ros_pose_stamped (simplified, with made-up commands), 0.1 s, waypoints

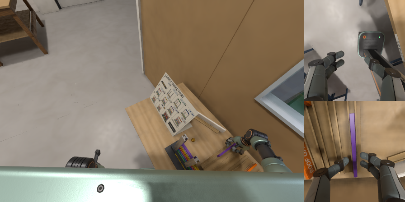R 326 -550 68, 0 0 -100, 86 51 0, 26, tips 0 -22 145, 12 21 146, -12 21 147. L 151 252 241, 0 3 -100, -4 -100 -3, 49, tips 0 34 146, 12 -32 146, -12 -32 146. Base. Camera 119 1 943, 55 1 -83, 2 -100 0
right_pose: {position: {x: 0.3256, y: -0.5497, z: 0.0683}, orientation: {x: -0.497, y: -0.868, z: -0.001, w: 0.001}}
right_gripper: {position: 0.0262}
right_thumb: {thumb_x: 0.0000, thumb_y: -0.0220, thumb_z: 0.1450}
right_index: {index_x: 0.0115, index_y: 0.0215, index_z: 0.1464}
right_middle: {middle_x: -0.0115, middle_y: 0.0212, middle_z: 0.1467}
left_pose: {position: {x: 0.1508, y: 0.2521, z: 0.2415}, orientation: {x: -1.000, y: 0.020, z: 0.000, w: 0.016}}
left_gripper: {position: 0.0490}
left_thumb: {thumb_x: 0.0000, thumb_y: 0.0336, thumb_z: 0.1456}
left_index: {index_x: 0.0115, index_y: -0.0325, index_z: 0.1465}
left_middle: {middle_x: -0.0115, middle_y: -0.0325, middle_z: 0.1465}
base: {forward: 0.0000, left: 0.0000, turn_left: 0.000}

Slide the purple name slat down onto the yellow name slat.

right_pose: {position: {x: 0.3264, y: -0.5514, z: 0.0447}, orientation: {x: -0.495, y: -0.869, z: 0.000, w: 0.002}}
right_gripper: {position: 0.0195}
right_thumb: {thumb_x: 0.0000, thumb_y: -0.0180, thumb_z: 0.1445}
right_index: {index_x: 0.0115, index_y: 0.0175, index_z: 0.1459}
right_middle: {middle_x: -0.0115, middle_y: 0.0175, middle_z: 0.1462}
left_pose: {position: {x: 0.1517, y: 0.2518, z: 0.2414}, orientation: {x: -1.000, y: 0.016, z: 0.001, w: 0.016}}
left_gripper: {position: 0.0496}
left_thumb: {thumb_x: 0.0000, thumb_y: 0.0331, thumb_z: 0.1455}
left_index: {index_x: 0.0115, index_y: -0.0328, index_z: 0.1465}
left_middle: {middle_x: -0.0115, middle_y: -0.0328, middle_z: 0.1465}
base: {forward: -0.0005, left: 0.0002, turn_left: 0.000}
